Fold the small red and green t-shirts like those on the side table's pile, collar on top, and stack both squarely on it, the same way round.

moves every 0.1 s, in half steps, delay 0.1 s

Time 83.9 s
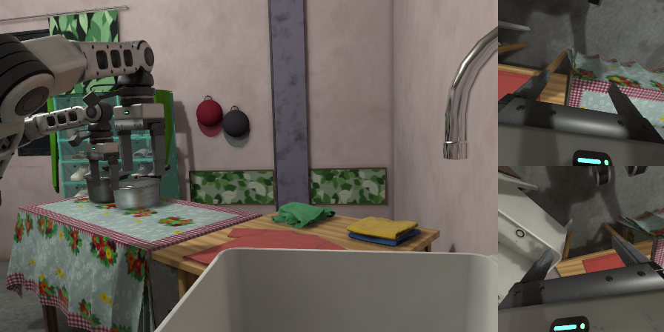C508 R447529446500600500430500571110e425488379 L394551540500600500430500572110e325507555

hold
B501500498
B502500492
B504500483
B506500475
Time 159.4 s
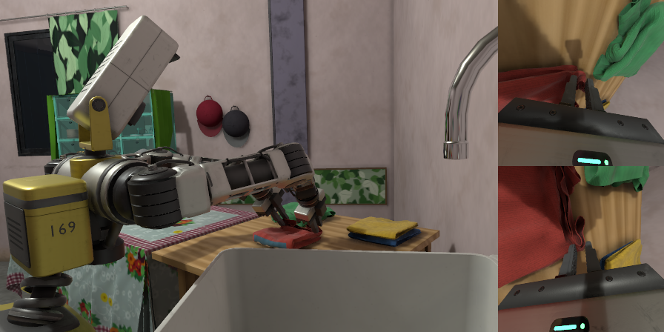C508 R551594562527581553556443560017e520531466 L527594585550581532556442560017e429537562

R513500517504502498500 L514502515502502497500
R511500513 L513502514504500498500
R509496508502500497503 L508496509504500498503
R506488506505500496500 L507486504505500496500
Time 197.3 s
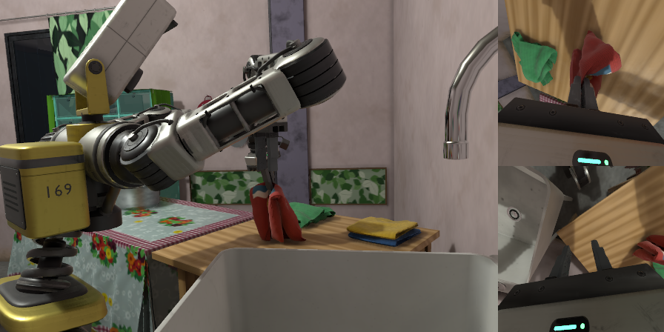C508 R509534473500600499454501589039e524489404 L515561563522595524435532431004e432505558

L481522480
L480522479501500498500
L478524478
L478524478
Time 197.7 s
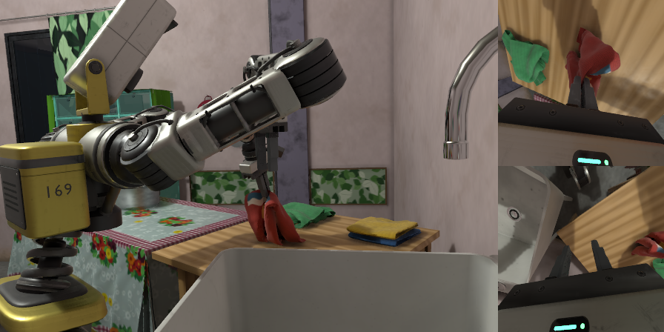C508 R509534473500600499454501589039e524489404 L511566559523594524435533432004e429505561

L479524476
L480524479e493496505
L480526479e493498505
L481524480501500498500
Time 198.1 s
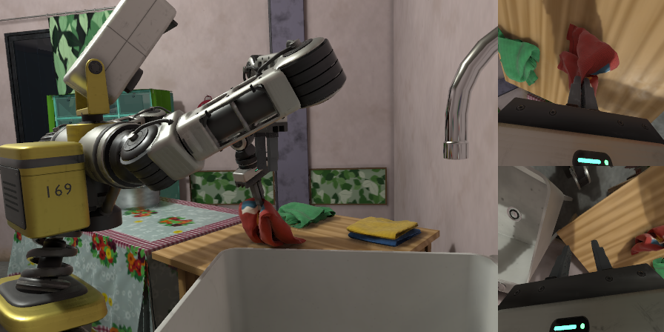C508 R509534473500600499454501589039e524489404 L506572553523594524435533432004e426506563

L481526480504498498500
L481528480504498498500
L482530478504500498500e488554516
L481528480e485598522
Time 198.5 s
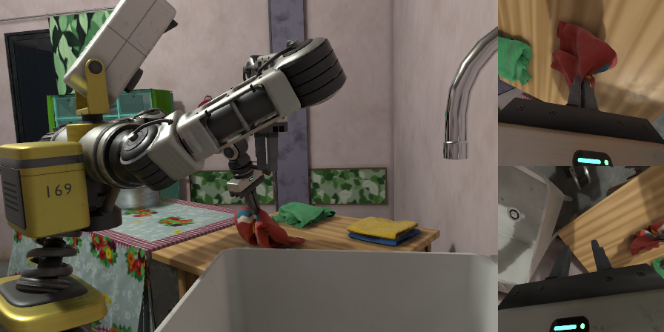C508 R509534473500600499454501589039e524489404 L502578549525593527436537433004e425511565

L482528483502500497500e486606513
L484528484e486592504
L484528484504498498500e488578497
L484526484504498498500e487566495
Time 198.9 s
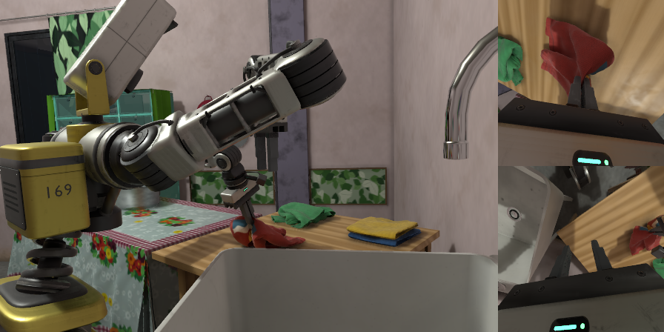C508 R509534473500600499454501589039e524489404 L498584545526592528437539433004e422531566

L486526485504500498500e489560491
L487526486504500498500e490554490
L487526486505500496500e488552489
L488524484503500495500e488546489
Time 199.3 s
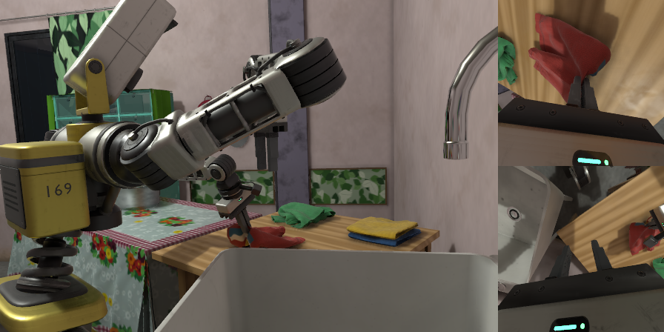C508 R509534473500600499454501589039e524488404 L495589542528591531437541434004e420541565

L487524486505500496500e488540489
L488524489e488538489
L490524490504500498500e489538487
L491522488505500496500e489534487
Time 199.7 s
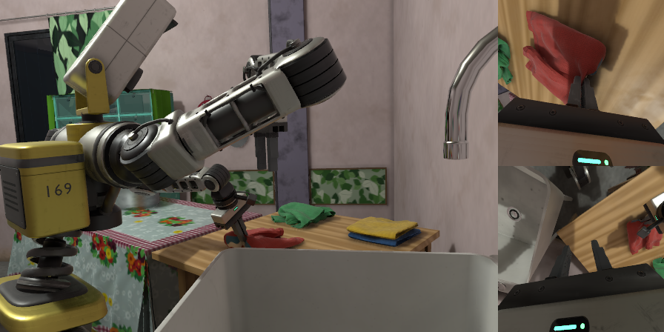C508 R509534473500600499454501589039e524488404 L493594540530589533438545435004e417550562

L493518489e490528490
L494512494501500498500
hold
hold
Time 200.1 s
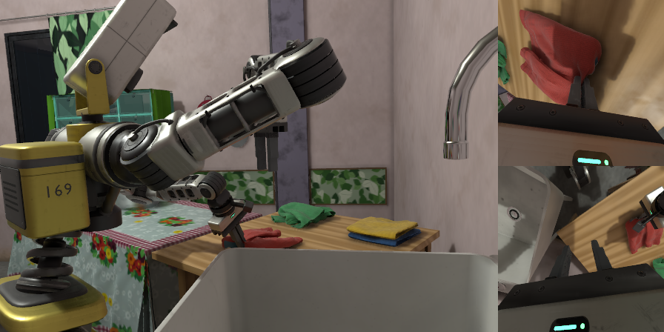C508 R509534473500600499454501589039e524489404 L491597538532588535439547436004e415556560

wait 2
L490504490496498502500e496516491
L481506477492498507500e493528484
L477506473490500510500e495524485
L477506475490500510500
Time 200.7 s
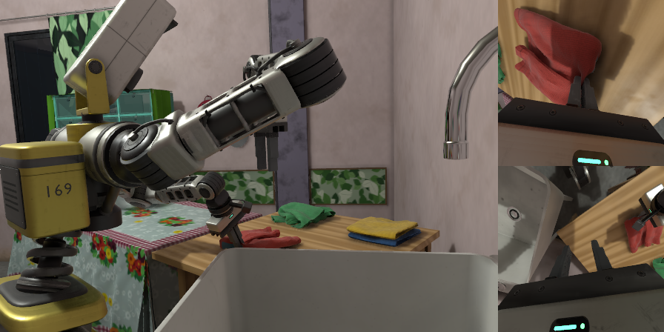C508 R509534473500600499454501589039e524489404 L489598536530590532439544435004e414559559

L481506477490500510500
L483504481490500510500
L486504485490500510500
L489502487488500509500
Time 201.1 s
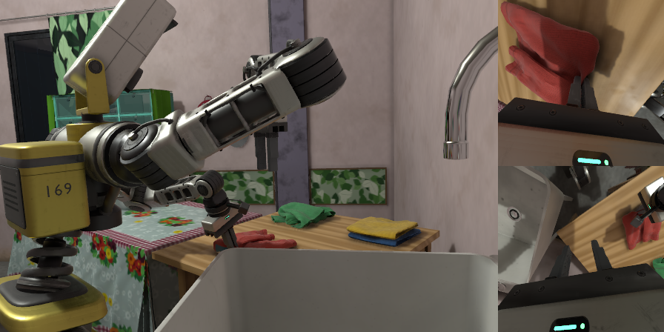C508 R509534473500600499454501589039e524488404 L485599531523594525435534432004e414561557

L493502492488498509500
L494502494490498510510
L498500496493500508508
hold
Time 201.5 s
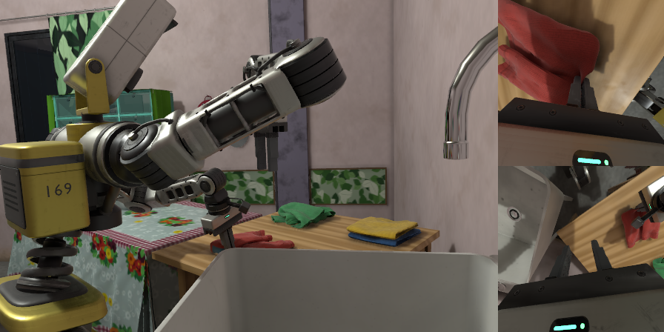C508 R509534473500600499454501589039e524488404 L483599529516597517434524429004e414561556

hold
L499500502500500500512
hold
L500496500500500500509
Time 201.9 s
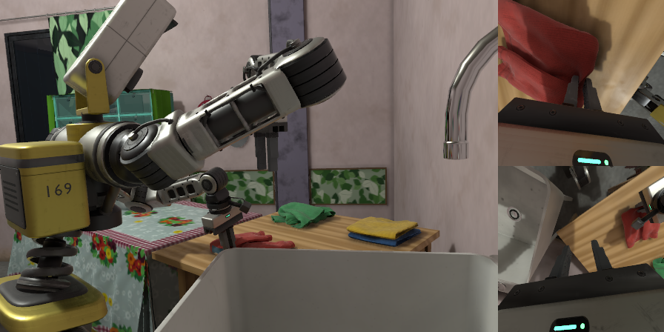C508 R509534473500600499454501589039e524488404 L483599529515598516433522429017e415561556

L500492500500504500500
L500486500499510502500
L500478500499514506500
L500470500499514506503
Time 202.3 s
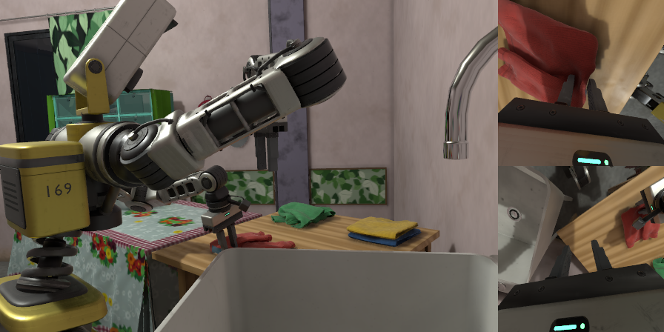C508 R509534473500600499454501589039e524488404 L483598529515598515431521431026e415561557

L499462502497512505500e512476511
L499456502497512505500
L499450502499514506500
L500450500500512504500
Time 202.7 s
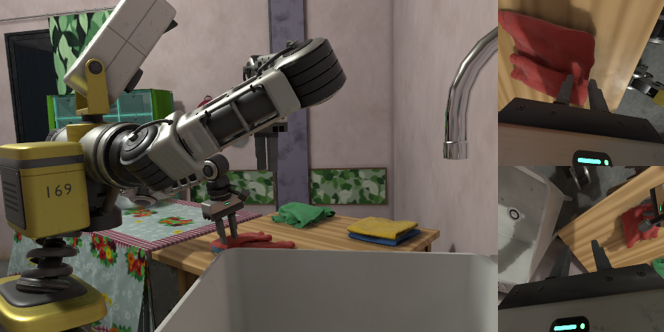C508 R509534473500600499454501589039e524489404 L483590529512599512423517438029e417556559

L499468502499508502500
hold
L500498500
hold
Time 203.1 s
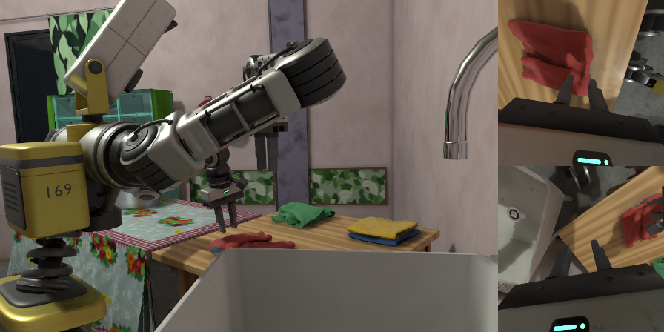C508 R509534473500600499454501589039e524489404 L482583529511599511419515443029e419553560

R502502501 L502500501500502500500
R506508506502506501500 L501496510501514503500e496478514
R512516511502512501500 L502492520501526503500e493462524
R514520515501514503500 L504490525501532503500e491464523
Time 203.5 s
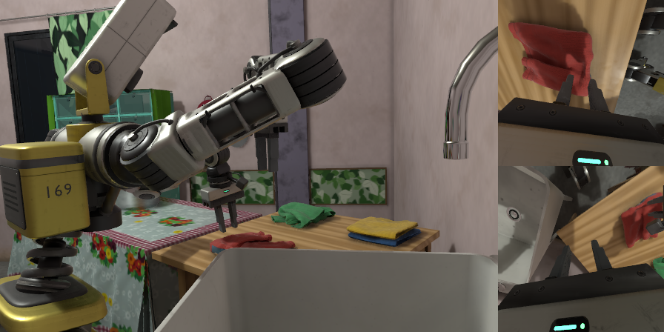C508 R510535474500600500456500590039e524489404 L483582530511599511417515447029e419551561

R514520515501514503500 L504490525500534504500e491468520
R514520515502514501500 L504492525501534505500e490462522
R514520515502514501500 L503492523502534504500e493468517
R515520518501514503500 L503492523501532503500
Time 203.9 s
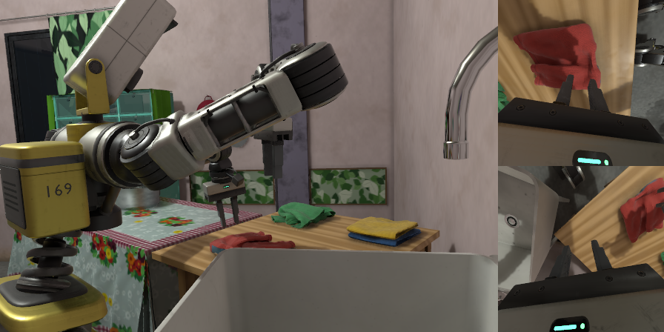C508 R513539477498600500466499594039e525490406 L484580535510599509406512469029e417543566

R515520518501514503500 L503492523500532504500
R515522518502514501500 L505492524500534504500
R513522517502514501500 L506494522501534503500
R513520517502514501500 L506496522501534503500
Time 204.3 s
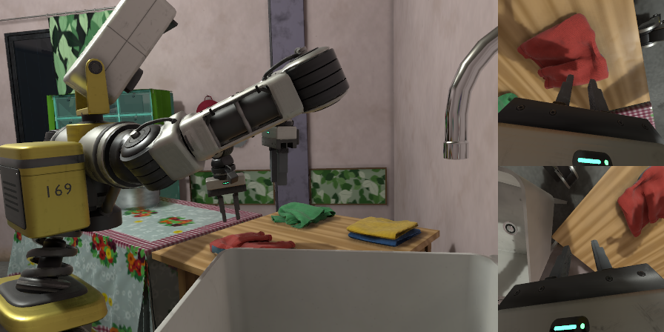C508 R516543481497600501476498597039e526491408 L484578540509599507401510494029e416539567

R515520518502514504500 L504496521502534504500
R516520516502514504500 L505494519501534505500
R515520518502514501500 L508496518500532504500
R514520520502514501500 L508498518501532503500
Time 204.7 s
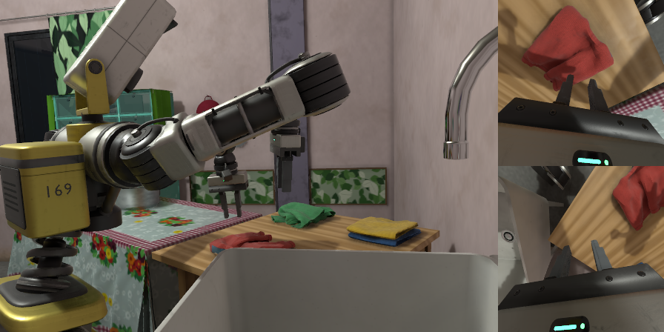C508 R520548485495600503488496599039e528493411 L486577545508600505403506522029e416537568

R514522520502514501500 L506498517501534503500
R515522518502514501500 L506496517502534504500
R515520518501514503500 L509496517502534504500
R514520520501514503500 L510498515500534504500
